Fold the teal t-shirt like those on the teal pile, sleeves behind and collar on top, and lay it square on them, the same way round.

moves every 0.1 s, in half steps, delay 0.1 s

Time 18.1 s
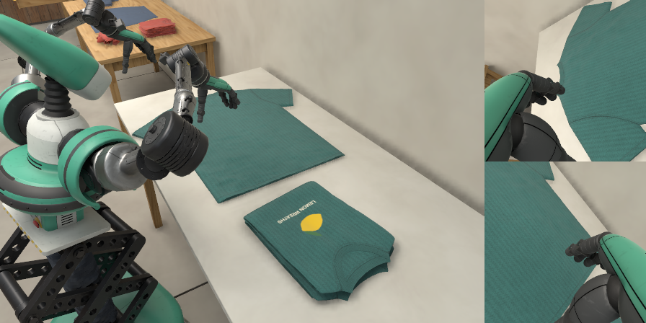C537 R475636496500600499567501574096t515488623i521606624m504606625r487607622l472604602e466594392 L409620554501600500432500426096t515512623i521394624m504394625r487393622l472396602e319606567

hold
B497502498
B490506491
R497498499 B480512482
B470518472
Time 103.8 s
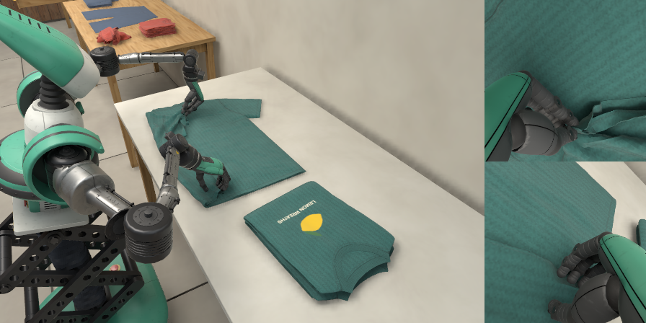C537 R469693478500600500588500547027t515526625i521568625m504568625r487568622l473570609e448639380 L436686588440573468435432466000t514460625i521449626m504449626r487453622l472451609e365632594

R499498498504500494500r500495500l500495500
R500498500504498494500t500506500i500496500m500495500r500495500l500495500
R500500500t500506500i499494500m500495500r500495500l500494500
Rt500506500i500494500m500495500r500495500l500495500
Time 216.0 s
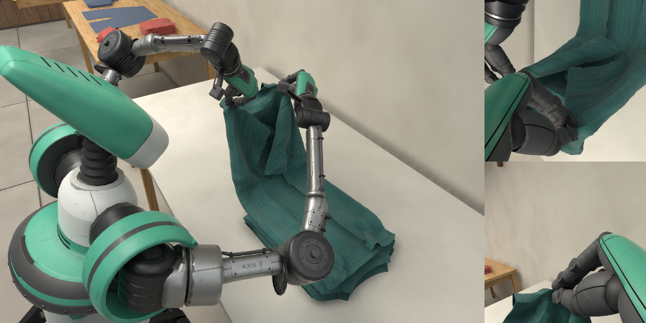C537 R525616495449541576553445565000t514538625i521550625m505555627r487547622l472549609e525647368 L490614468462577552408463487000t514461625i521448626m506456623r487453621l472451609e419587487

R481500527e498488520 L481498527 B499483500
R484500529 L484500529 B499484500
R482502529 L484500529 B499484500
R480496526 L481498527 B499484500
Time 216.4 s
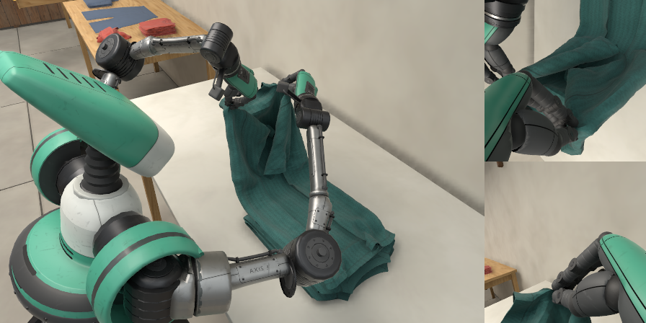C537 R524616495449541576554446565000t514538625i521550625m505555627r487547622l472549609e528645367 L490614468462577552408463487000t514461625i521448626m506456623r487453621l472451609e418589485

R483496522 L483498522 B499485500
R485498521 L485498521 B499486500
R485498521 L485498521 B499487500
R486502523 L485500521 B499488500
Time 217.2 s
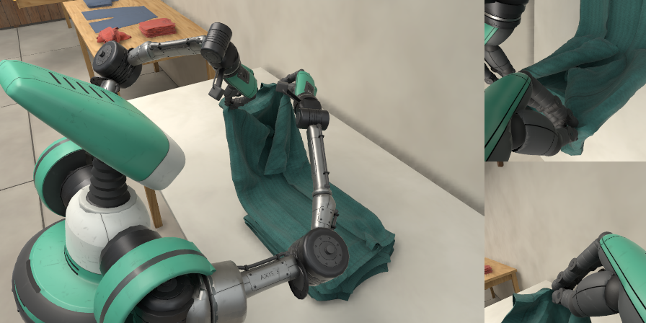C537 R524616495449541576553446565000t514538625i521550625m505555627r487547622l472549609e531644366 L490614468462577552408463487000t514461625i521448626m506456623r487453621l472451609e416591480

R490498513 L490500513 B500492500
R494500511 L494500511 B500494501
R495500509 L495500509 B500495500
R495500509 L495500509 B499496500
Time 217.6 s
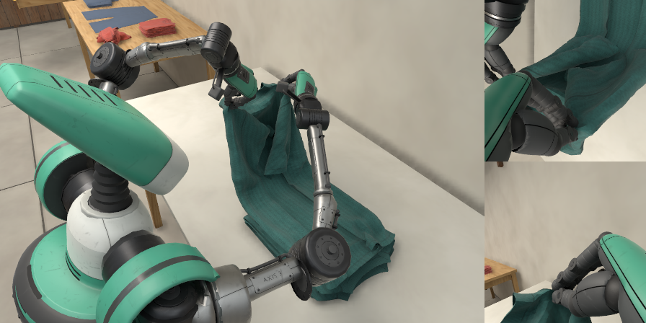C537 R524616495449541576553446565000t514538625i521550625m505555627r487547622l472549609e531643366 L490614468462577552408463487000t514461625i521448626m506456623r487453621l472451609e416592479

R495498504 L493500505
B500499500
R496498502
hold
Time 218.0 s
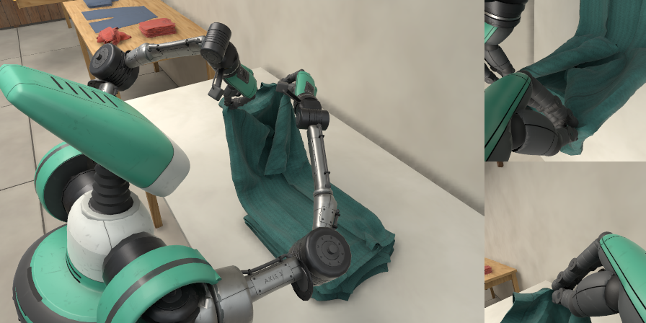C537 R524616495450541576554445565000t514538625i521550625m505555627r487547622l472549609e531643365 L489614468462577552408463487000t514461625i521448626m506456623r487453621l472451609e415592479

hold
hold
hold
hold
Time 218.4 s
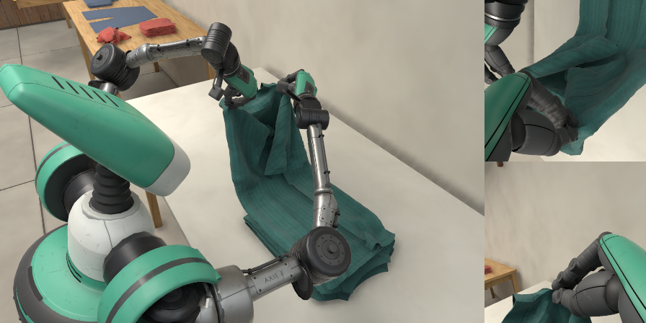C537 R524616496449541576554446565000t514538625i521550625m505555627r487547622l472549609e531643365 L490614468462577552408463487000t514461625i521448626m506456623r487453621l472451609e415592479

R507496491 L506496489501500502500
R515492479 L514492477503500503500
R525486466503500501500 L521486463505500502500
R530484457503500503500 L524486455506500504500
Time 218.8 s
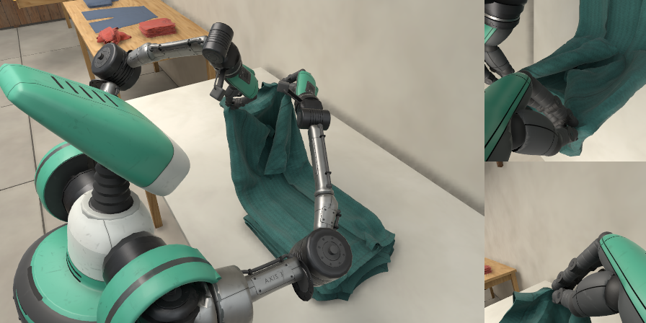C537 R526615493450541576554445564000t514538625i521550625m505555627r487547622l472549609e533643363 L491613465461576553408462487000t514461625i521448626m506456623r487453621l472451609e419590477

R534486453503500503500 L529486451506500504500
R536488452503500503500 L532488447506500504500e544476460
R538492451505500502500 L534490447e537470454
R536494452505500502500 L532494447503500503500e531468450
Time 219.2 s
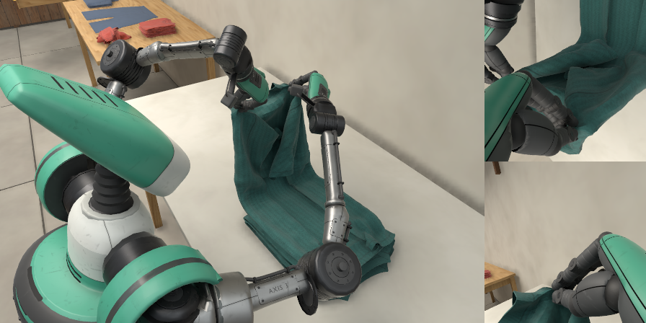C537 R533612484449538577555445563000t514538625i521550625m505555627r487547622l472549609e535646355 L497611455459572556409460485000t514461625i521448626m506456623r487453621l472451609e428586469

R533496456503500503500 L530496453503500503500e531474455
R529496462503500503500 L526496459503500503500
R525496468503498503500 L521498467503500501500
R520500476503498503500 L515500474503502501500
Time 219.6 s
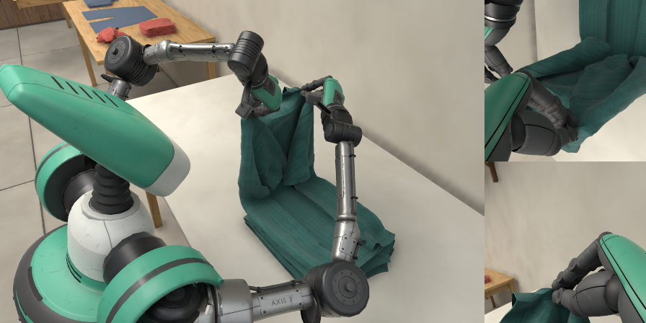C537 R540611475449534579556444561000t514538625i521550625m505555627r487547622l472549609e537649349 L503610446457570557410459484000t514461625i521448626m506456623r487453621l472451609e434582461

R512500486503500501500 L509500485
L504498494500500500500
hold
hold
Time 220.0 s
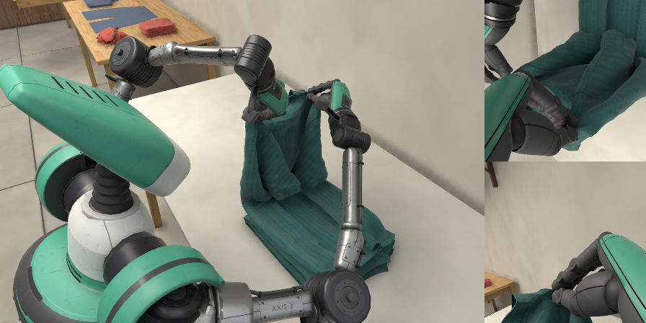C537 R542612473448533579556444560000t514538625i521550625m505555627r487547622l472549609e537650348 L505610444458570558410458484000t514461625i521448626m506456623r487453621l472451609e436582459

hold
hold
hold
hold
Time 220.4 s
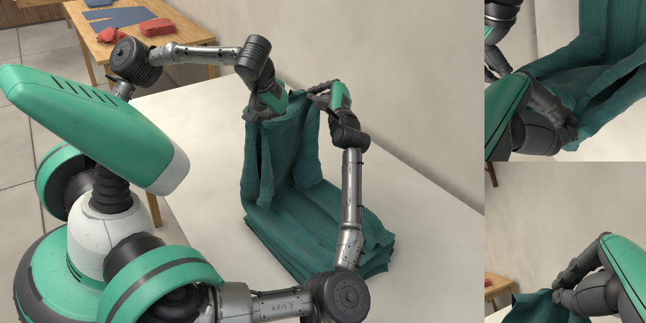C537 R542612473448533579556444560000t514538625i521550625m505555627r487547622l472549609e537650348 L505610444458570558410459484000t514461625i521448626m506456623r487453621l472451609e436582459

hold
hold
hold
hold
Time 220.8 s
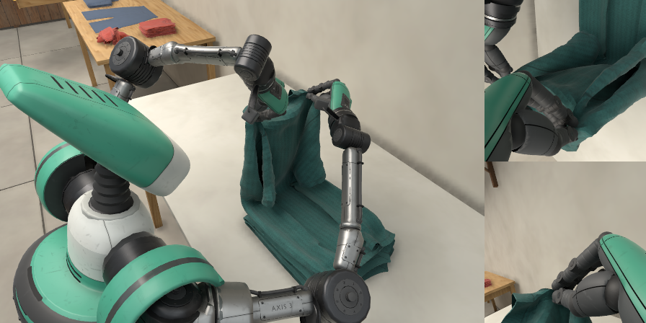C537 R542612473448533579556444560000t514538625i521550625m505555627r487547622l472549609e537650348 L505610444458570558410459484000t514461625i521448626m506456623r487453621l472451609e436582459

hold
hold
hold
hold
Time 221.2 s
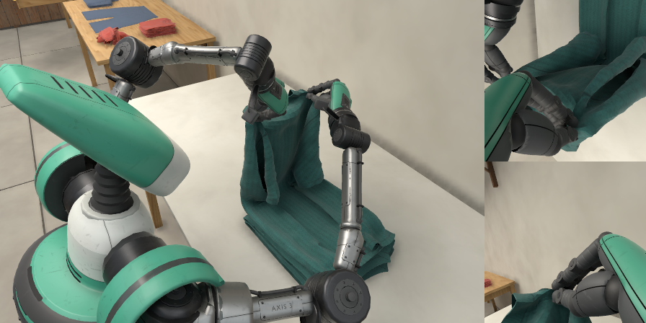C537 R542612473448533579556444560000t514538625i521550625m505555627r487547622l472549609e537650348 L505610444458570558410459484000t514461625i521448626m506456623r487453621l472451609e436582459

hold
hold
hold
hold
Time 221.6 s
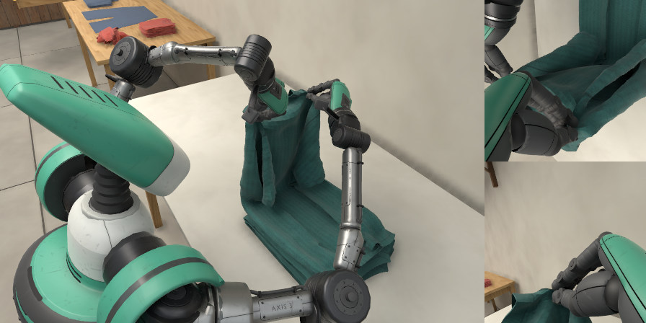C537 R542612473448533579556444560000t514538625i521550625m505555627r487547622l472549609e537650348 L505610444458570558410459484000t514461625i521448626m506456623r487453621l472451609e436582459

hold
hold
hold
hold
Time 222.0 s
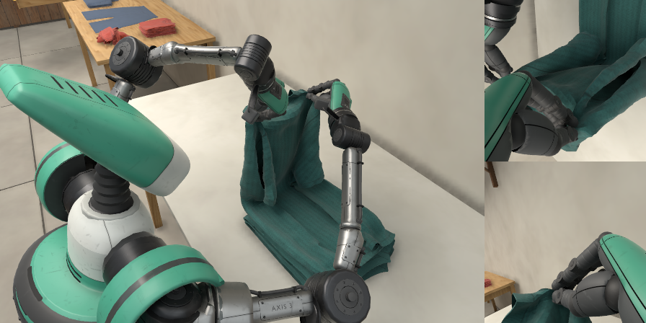C537 R542612473448533579556444560000t514538625i521550625m505555627r487547622l472549609e537650348 L505610444458570558410459484000t514461625i521448626m506456623r487453621l472451609e436582459

hold
hold
hold
hold
hold
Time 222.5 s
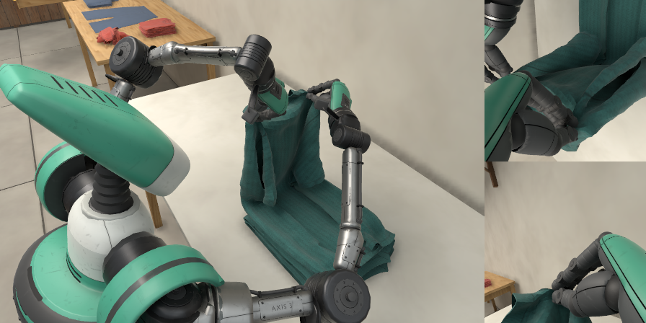C537 R542612473448533579556444560000t514538625i521550625m505555627r487547622l472549609e537650348 L505610444458570558410459484000t514461625i521448626m506456623r487453621l472451609e436582459

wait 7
R501500497503498501500 L500500496503504503500
R506500493506496504500 L503502492509506507500
R509504490508496508500 L505504487513510510500
R511506489508496508500 L508504484515512511500
R510506487510494509500 L510506483518514512500
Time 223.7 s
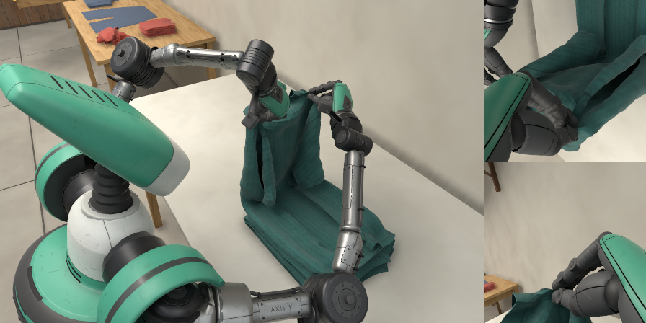C537 R543612472446529579557443560000t514538625i521550625m505555627r487547622l472549609e536653348 L506610443457565563411456486000t514461625i521448626m506456623r487453621l472451609e438581457

R512506486513492510500 L509508481521514513500
R513510484513492510500 L510510478523516512500
R516510482514490512500 L511510476524516511500
R517512480514490512500 L511512476524518511500e516492465
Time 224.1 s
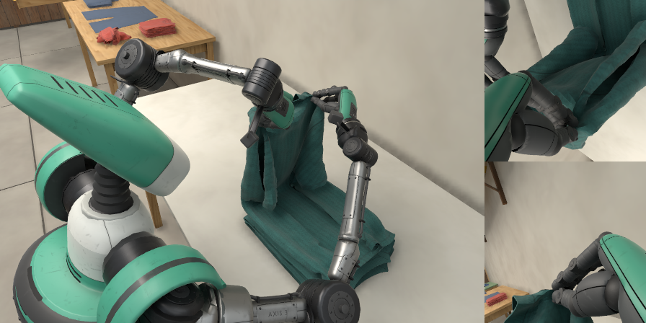C537 R546613469440518578557442558000t514539625i521550625m505555627r487547622l472549609e532661350 L508612439460550577414450488000t514461625i521448626m506456623r487453621l472451609e443581451

R517514480514490512500 L511514476527518513500
R517516478514490512500 L513516473528518510500
R517516478514490513500 L513518473528518510500
R517518480512490512500 L513520475527518508500e524510475
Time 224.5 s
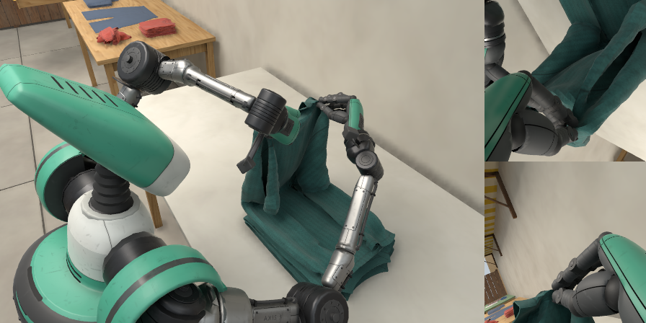C537 R549616464434506575558442556000t514539625i521550625m505555627r487547622l472549609e528668352 L511614434467532589417445488000t514461625i521448626m506456623r487453621l472451609e446580444

R516518482512490512500 L513522475527516508500e530520483
R516520482511492511500 L512524477525514507500e535526485
R514520481511492511500 L512522477523512508500e533526486
R512520482508492510500 L511520480522510506500e528522484
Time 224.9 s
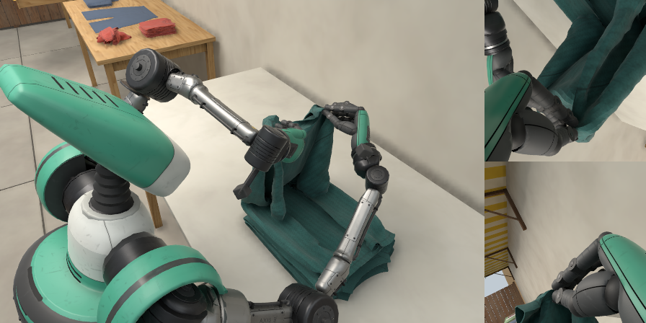C537 R553619460429494571560442555000t514539625i521550626m505555627r487547622l472549609e525672354 L514618430475513596419443487000t514461625i521448626m506456623r487453621l472451609e452584440

R511516485508492510500 L510518483519508505500e523520484
R510514487506494508500 L507516486517506504500e518514486
R509512490504496505500 L504514490514506503500e512510488
R504504494 L502506495
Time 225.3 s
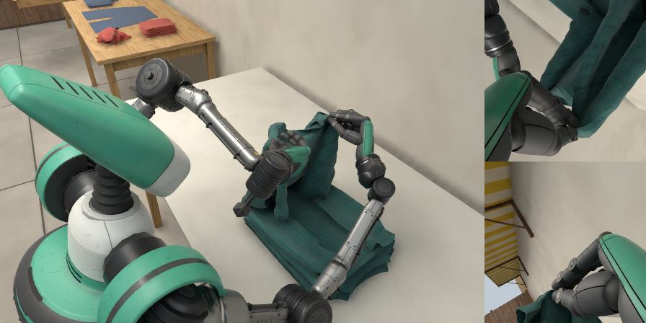C537 R555623457427486567561443555000t514539625i521550626m505555627r487547622l472549609e523674355 L516621427480500598420442484000t514461625i521448626m506456623r487453621l472451609e456587437

L501502497503502501500
R498498501500500500500 L500498500
hold
hold
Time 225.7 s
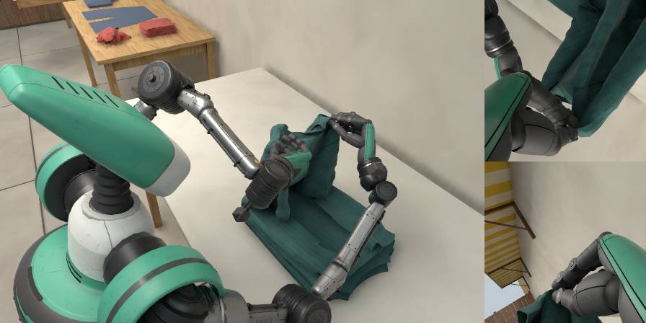C537 R555623457426486566561443555000t514539625i521550626m505555627r487547622l472549609e523674355 L517622426482497598420442484000t514461625i521448626m506456623r487453621l472451609e456588437

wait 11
R497498503 L498500501 B500499500
R496498506 L495500504 B500497500
R494500507 L494498507 B499496500
R495500509 L495498509 B499495500
R493500509 L494498511 B499494500
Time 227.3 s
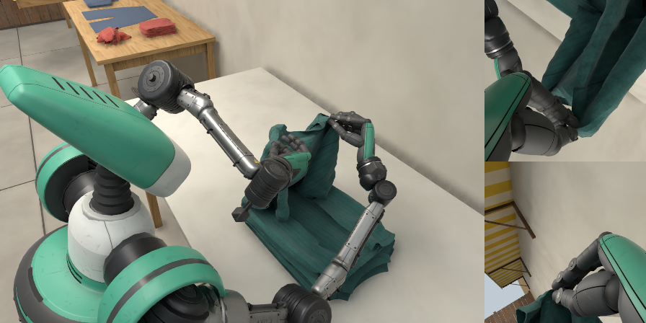C537 R555623457426486566561443555000t514539625i521550626m505555627r487547622l472549609e524674355 L517622426482497598420442484000t514461625i521448626m506456623r487453621l472451609e456587437

R491498515 L491500515 B499492500
R494500516 L492500516 B499491500
R492498516 L492500516 B498490500
R490498517e500494506 L490498517 B498489500
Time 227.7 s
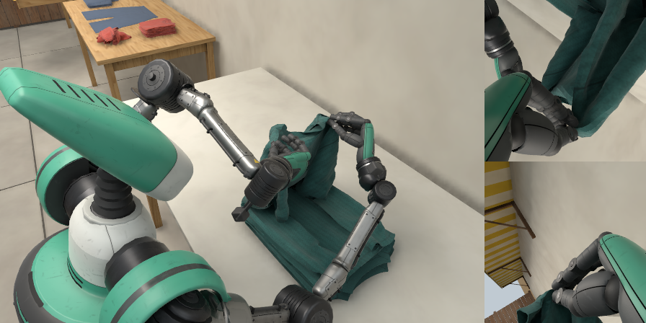C537 R555623457426486566561443555000t514539625i521550626m505555627r487547622l472549609e525674354 L517622427482497598420442484000t514461625i521448626m506456623r487453621l472451609e456587437

R487498521 L487498521 B498488500
R485498521 L485498521 B498487500
R487500525 L487500525 B498486500
R487500527 L487500527 B498485500
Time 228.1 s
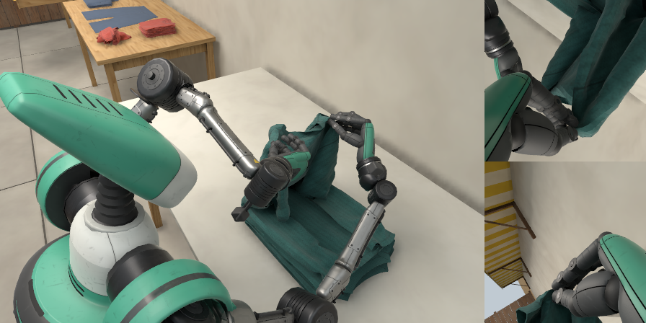C537 R555623457426486566561443555000t514539625i521550626m505555627r487547622l472549609e526673352 L516622426482497598420442484000t514461625i521448626m506456623r487453621l472451609e456586437

R486498528 L485498526 B498485500
R484500529 L484498529 B498484500
R482498529 L482498529 B497484500
R480498530 L483500531 B497483500
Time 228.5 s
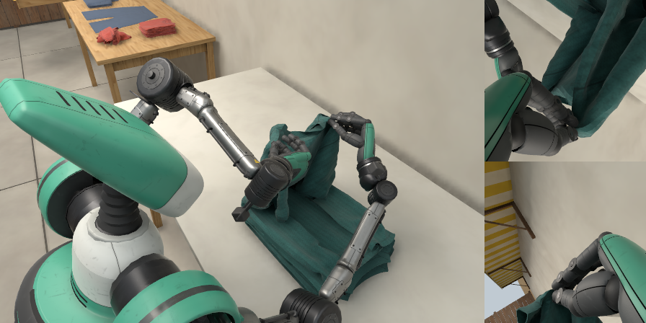C537 R555623457426486566561443555000t514539625i521550626m505555627r487547622l472549609e528671350 L517622427482497598420442484000t514461625i521448626m506456623r487453621l472451609e456586437

R483500531 L483500531e479494522 B497483500
R481498532 L481498532e476492521 B498482500
R483498533 L483498531 B497482499
R483500533 L483500531 B497482499
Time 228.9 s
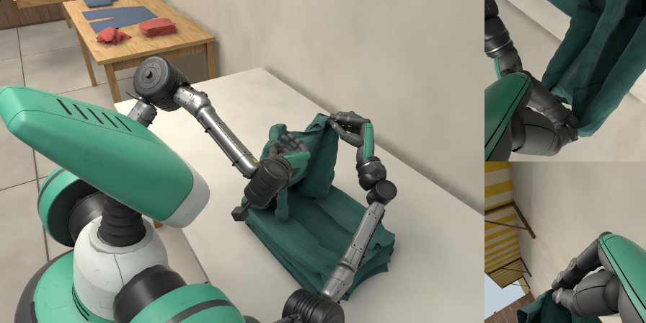C537 R555623457426486566561443555000t514539625i521550626m505555627r487547622l472549609e529669349 L516622427482497598420442484000t514461625i521448626m506456623r487453621l472451609e454585435

R483500531 L483500531 B497482500
R481498532 L481498532 B498482500
R482500534 L482500534 B497482500
R483498533 L483500533 B497482500
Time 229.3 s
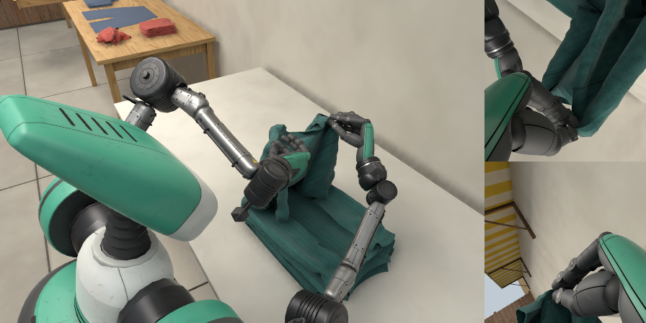C537 R555623457427486566561443555000t514539625i521550626m505555627r487547622l472549609e530667347 L516622427482497598420442484000t514461625i521448626m506456623r487453621l472451609e453585434

R483498531 L483500531 B497482500
R480498530 L482498529 B498482500
R484500529 L483498531 B498483500
R484498529 L485500530 B498484500
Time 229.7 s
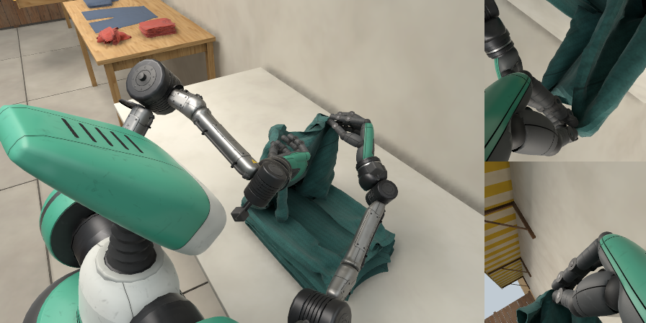C537 R555623457426486566561443555000t514539625i521550626m505555627r487547622l472549609e531663346 L516622427482497598420442484000t514461625i521448626m506456623r487453621l472451609e451586433

R486498528 L484500529 B497484500
R484498529 L485500526e475498513 B497485500
R485498526 L486498523 B498486500
R486498523 L485498521 B498487500
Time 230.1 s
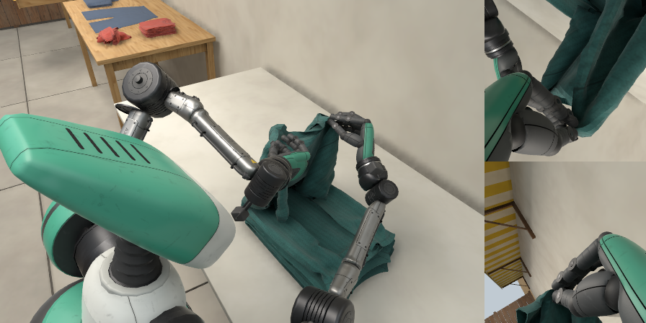C537 R555623457426485566561443555000t514539625i521550626m505555627r487547622l472549609e532659344 L516622427482497598420442484000t514461625i521448626m506456623r487453621l472451609e448586430

R488500523 L487500525 B498487500
R490500522 L490500522 B498488500
R488498518 L489498515 B499489500
R489498515 L489498515 B499491500
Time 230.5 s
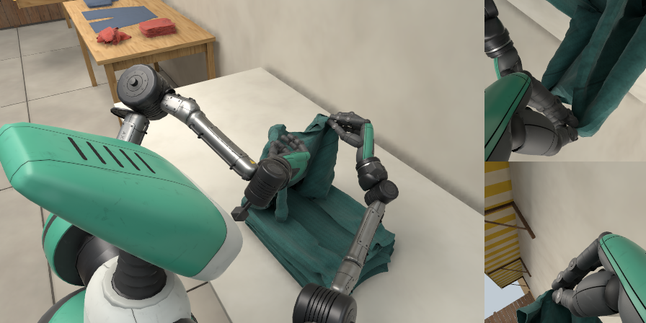C537 R555623457427485566561443555000t514539625i521550626m505555627r487547622l472549609e532655343 L517622427482497598420442484000t514461625i521448626m506456623r487453621l472451609e447587429

R491500515 L492500516 B499492500
R493498514 L493500514 B499493500
R494500511 L493500509 B499494500
R496498506 L494498507 B499495500
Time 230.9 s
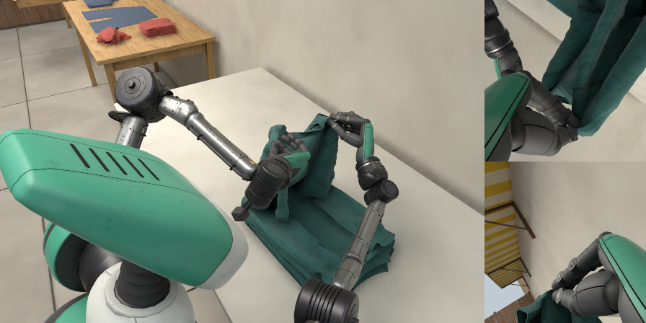C537 R555623458427486566561443555000t514539625i521550626m505555627r487547622l472549609e532651343 L516622427482497598420442483000t514461625i521448626m506456623r487453621l472451609e446587428

R496500506 L496498506 B499496500
hold
L498500501
hold
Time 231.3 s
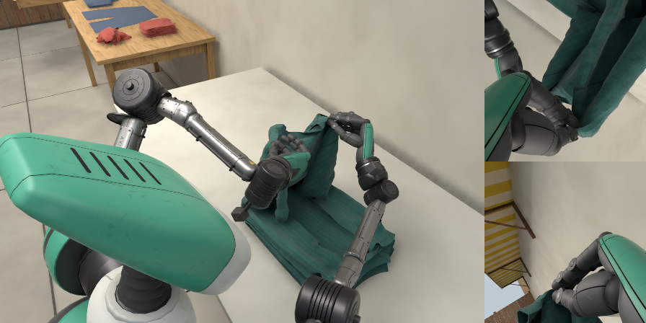C537 R555623457427485566561443555000t514539625i521550626m505555627r487547622l472549609e532650343 L516622427482497598420442483000t514461625i521448626m506456623r487453621l472451609e445588427

hold
hold
hold
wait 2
R506504493499500498500 L503504492
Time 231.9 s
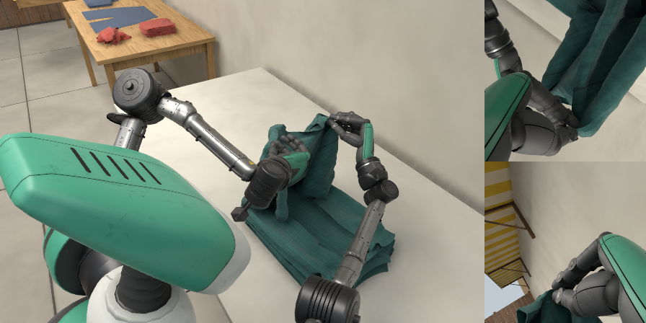C537 R555623457427486566561443555000t514539625i521550626m505555627r487547622l472549609e532650343 L516622427482497598420442483000t514461625i521448626m506456623r487453621l472451609e445588427

R511508485 L511508485
R516512476497502497500e519536477 L517514478498498501500
R517516473496502495500e524536468 L520516474497498499500
R520520470495502493500e528530464 L520520470496498500500e533490475
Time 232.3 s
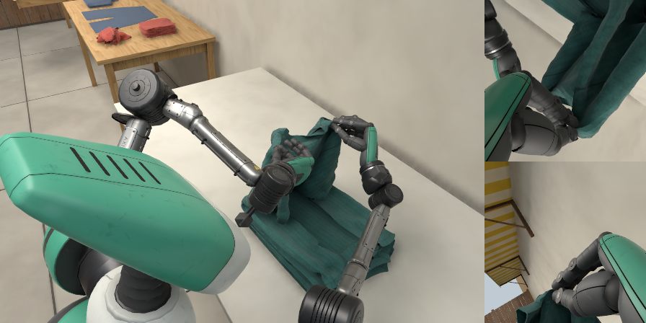C537 R558626454427489567560443556000t514539625i521550626m505555627r487547622l472549609e535655339 L519625423481498598420442483000t514461625i521448626m506456623r487453621l472451609e450588425

R524522468495502493500e530526463 L522522469496498500500e534484466
R525524466494502492500e530526459 L525524466496498500500e538488467
R525528461494502492500e525528461 L526528463495496498500e542500471
R527530461492502492500 L528532462492496497500e543498469
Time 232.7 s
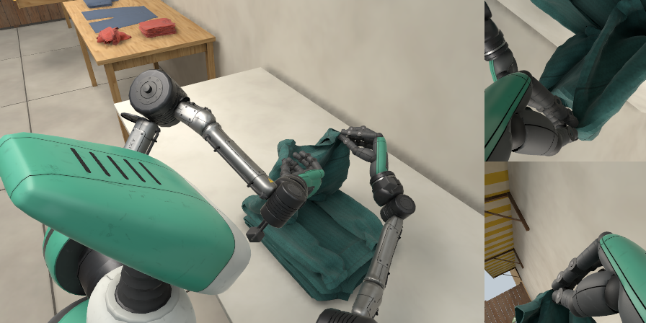C537 R562631447427495569558442557000t514539625i521550626m505555627r487547622l472549609e541661331 L524630416479501598420442484000t514461625i521448626m506456623r487453621l472451609e458586419

R527534461492504490500 L528534462490496498500e540494461
R527534461491504489500 L528534462490496498500e541500463
R527536461491504489500 L528536462491496499500
R528536462489504489500 L528536464490496498500
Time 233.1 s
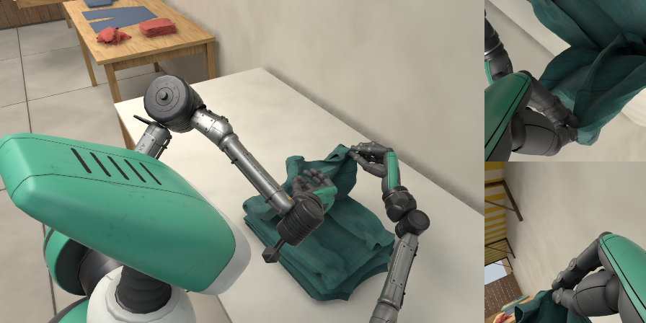C537 R567637440429503571556442559000t514539625i521550625m505555627r487547622l472549609e544665325 L529636410476507597420442485000t514461625i521448626m506456623r487453621l472451609e464585413

R524538464489506489500 L526538465490496498500
R523536467489506489500 L525538466488494497500
R521536467489506489500 L524538468488494497500
R520536470489506489500 L521534472490494496500
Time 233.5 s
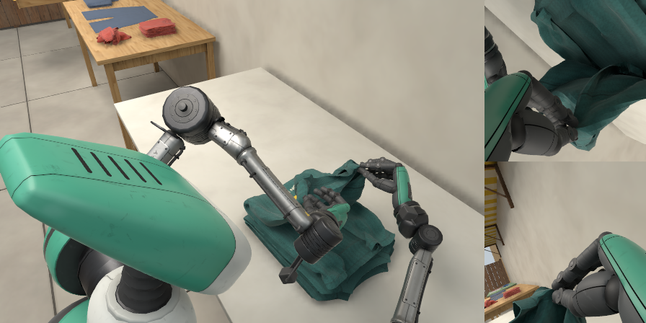C537 R573646433433515573554442561000t514539625i521550625m505555627r487547622l472549609e548669314 L535645402472516595419442486000t514460625i521448626m506456623r487453621l472451609e475591409

R519534473489506489500 L518534475490494496500
R517528478492504490500 L517530478490496496500
R513526479492504492500 L514528481490496496500
R510524483492504492500 L511522485492496497500
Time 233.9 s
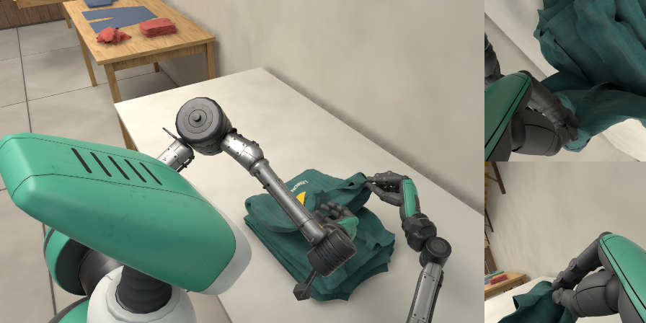C537 R576653428437524574552443563000t514538625i521550625m505555627r487547622l472549609e550671309 L538652397470523592418444487000t514460625i521448626m506456623r487453621l472451609e480596407

R507518486493504494500 L510518487493496499500e511508491
R505510491 L505510491
R501504497499500498500
R500500500
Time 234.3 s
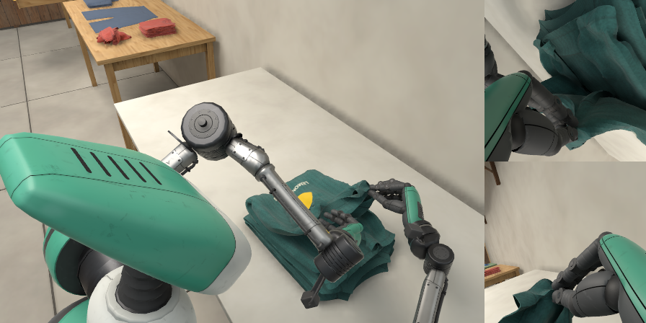C537 R578656426439528574552443564000t514538625i521550625m505555627r487547622l472549609e551671306 L539655396468526591418444488000t514460625i521448626m506456623r487453621l472451609e481597405

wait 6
L500500500
hold
hold
hold
hold
R506500493 L505500491
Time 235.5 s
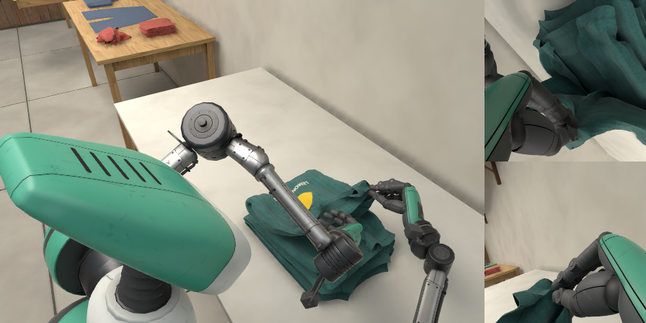C537 R578656426439528574552443564000t514538625i521550625m505555627r487547622l472549609e551671306 L539655396468527591418444488000t514460625i521448626m506456623r487453621l472451609e481597405

R511502485 L511502485
R519506477 L517506478500498500500e521522487
R519508473499502498500 L520508474e526534489
R521512472497502499500 L521514472500498500500e528540488
